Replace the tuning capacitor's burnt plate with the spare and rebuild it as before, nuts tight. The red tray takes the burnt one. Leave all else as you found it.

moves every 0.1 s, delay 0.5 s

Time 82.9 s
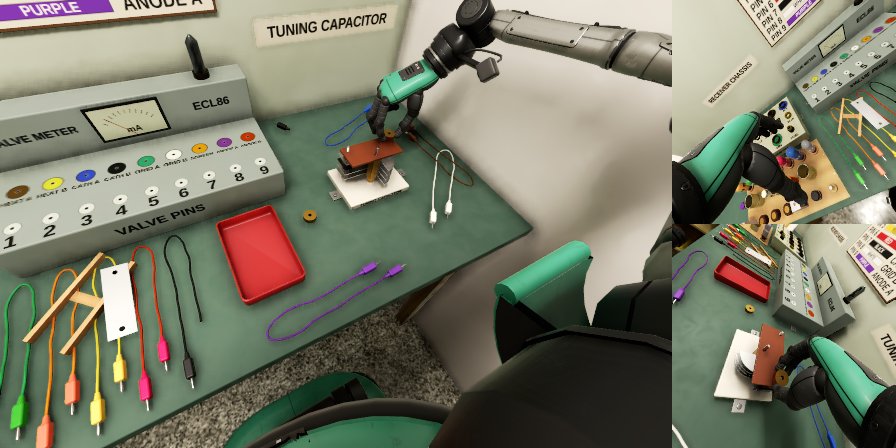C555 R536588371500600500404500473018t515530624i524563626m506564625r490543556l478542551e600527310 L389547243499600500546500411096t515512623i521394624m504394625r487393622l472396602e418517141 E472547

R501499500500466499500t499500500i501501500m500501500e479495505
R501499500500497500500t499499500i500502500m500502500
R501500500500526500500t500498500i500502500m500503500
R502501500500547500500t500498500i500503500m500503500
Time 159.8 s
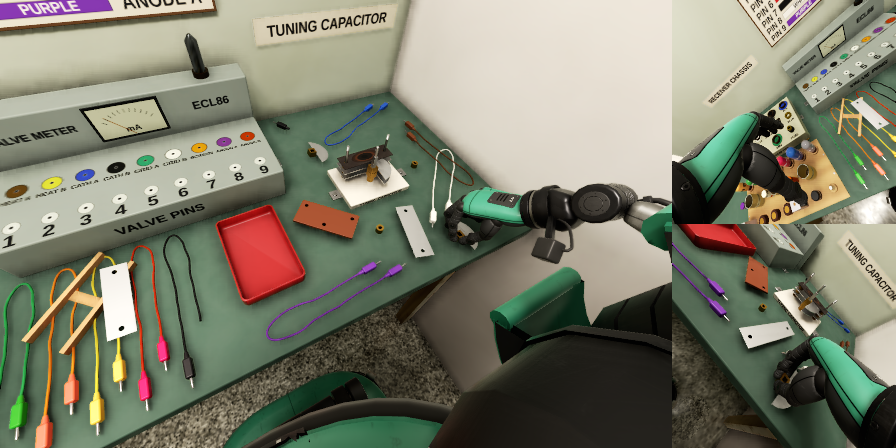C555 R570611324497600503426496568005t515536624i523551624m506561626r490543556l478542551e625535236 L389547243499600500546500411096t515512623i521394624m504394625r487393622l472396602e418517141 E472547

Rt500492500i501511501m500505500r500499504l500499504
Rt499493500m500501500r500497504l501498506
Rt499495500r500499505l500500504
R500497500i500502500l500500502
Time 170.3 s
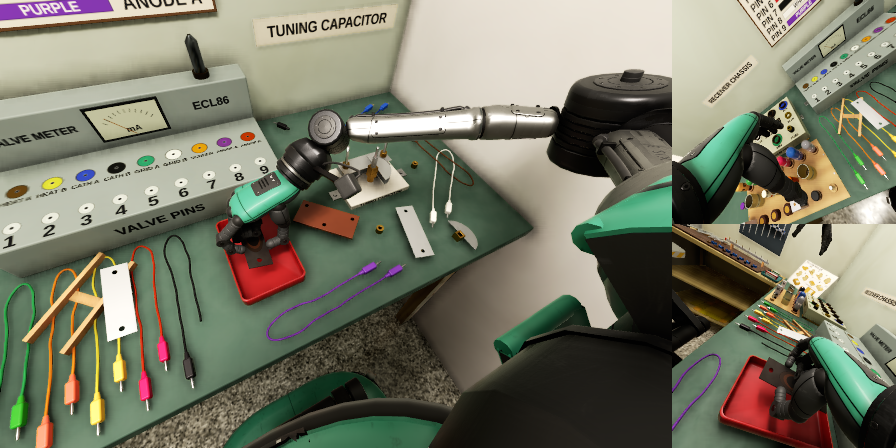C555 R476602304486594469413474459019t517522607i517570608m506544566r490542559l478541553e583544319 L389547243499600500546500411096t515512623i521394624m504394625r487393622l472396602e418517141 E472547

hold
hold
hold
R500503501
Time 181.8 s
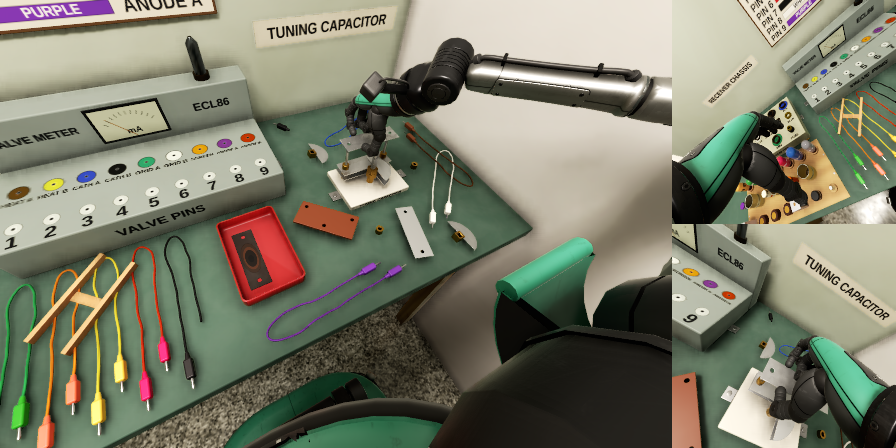C555 R519590363485599496453496588019t517523606i517570608m506544566r490541559l478540554e611530299 L389548243499600500546500411096t515512623i521394624m504394625r487393622l472396602e418517141 E472547

R500502500500500499500
R499504500
R499505500
R500504500
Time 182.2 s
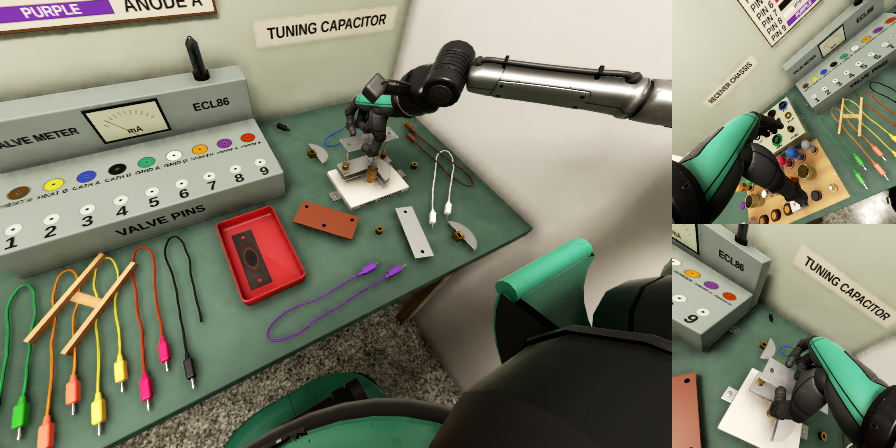C555 R519591363484599496452496588019t517523606i517570608m506544566r490541559l478540554e611530298 L389548243499600500546500411096t515512623i521394624m504394625r487393622l472396602e418517141 E472547

R501504500
R501503500
R500502500
hold
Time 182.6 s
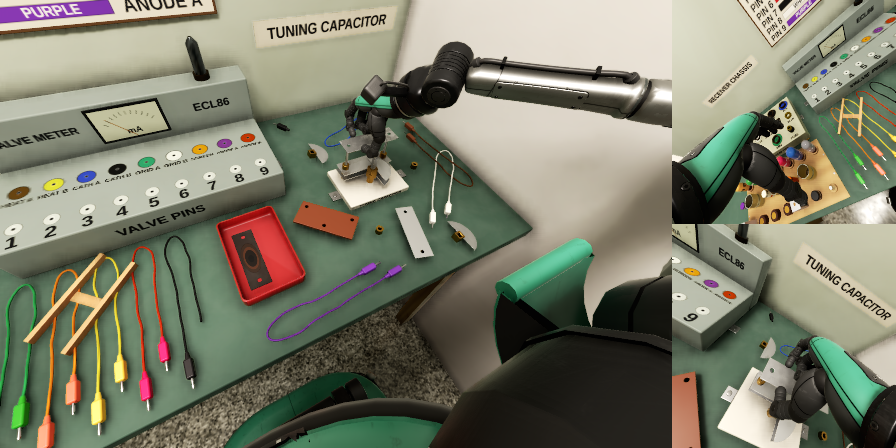C555 R519591363485599496452496588019t517523606i517570608m506544566r490541559l478540554e611530299 L389548243499600500546500411096t515512623i521394624m504394625r487393622l472396602e418517141 E472547

hold
hold
R500504500
R500508500
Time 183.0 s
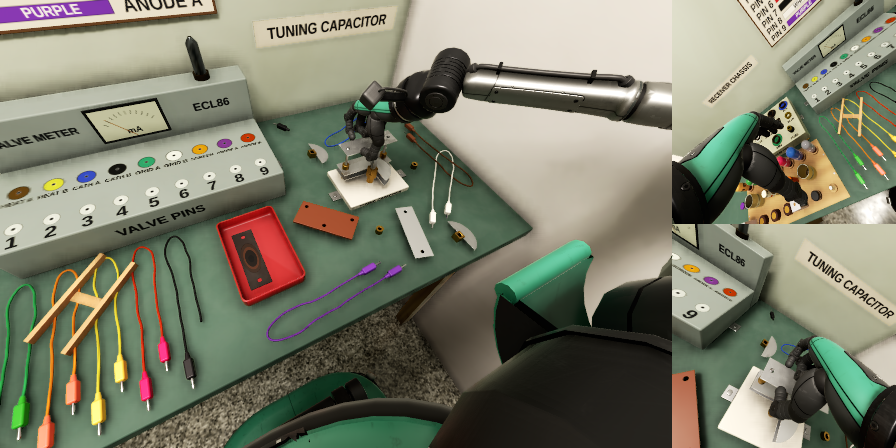C555 R519593363485599496452496588019t517523606i517570608m506544566r490541559l478540554e611530299 L389548243499600500546500411096t515512623i521394624m504394625r487393622l472396602e418517141 E472547

R500511500499500500500
R500510500
R500510500
R500510500
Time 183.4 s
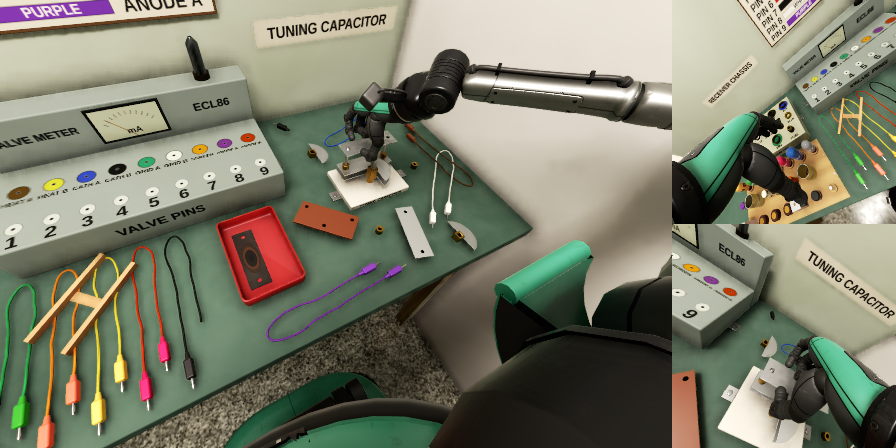C555 R519593363485599496452496588019t517523606i517570608m506544566r490541559l478540554e610530299 L389548243499600500546500411096t515512623i521394624m504394625r487393622l472396602e418517141 E472547

R500511500
R500510500
R500508500
R500504500
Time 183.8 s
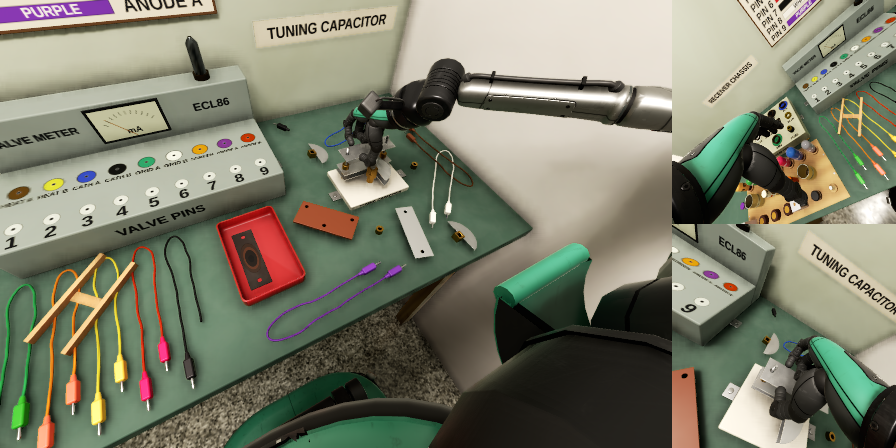C555 R519597363485599495452497588019t517523606i517570608m506544566r490541559l478540554e610531300 L389548243499600500546500411096t515512623i521394624m504394625r487393622l472396602e418517141 E472547

hold
R500500499
hold
hold
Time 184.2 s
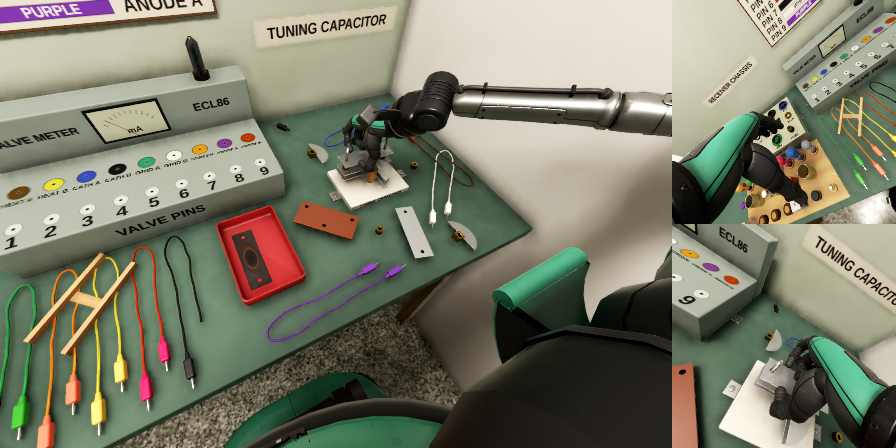C555 R519602363485599495452497588019t517523606i517570608m506544566r490541559l478540554e609531301 L389548243499600500546500411096t515512623i521394624m504394625r487393622l472396602e418517141 E472547

hold
R500500500t500501500i501497499
R500501500t501500500i500499500
R500500500t500499500i500501500
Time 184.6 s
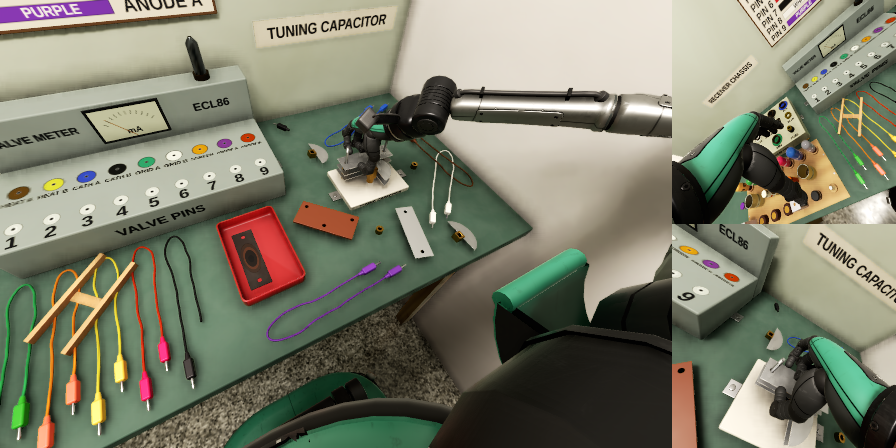C555 R519603363485599495452497588019t517523606i517570608m506544566r490541559l478540554e609531301 L389548243499600500546500411096t515512623i521394624m504394625r487393622l472396602e418517141 E472547

R500499500t500498500i500502500
Rt499497500i499503500
Rt499496500i499505500m500500501r500500501l500500501
Ri499505500m500500504r500500502l500499502
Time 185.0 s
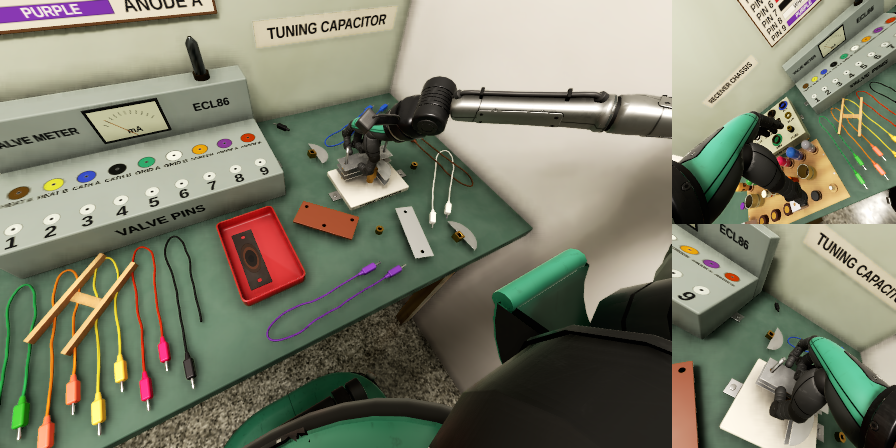C555 R519603363485599495452497588019t517523607i517570608m506544566r490541559l478540554e609531301 L389548243499600500546500411096t515512623i521394624m504394625r487393622l472396602e418517141 E472547

Rm500500506l500499504
Rt500499500m500500506r500500502l501499504
R500497500r500500502
R500492500r500500502
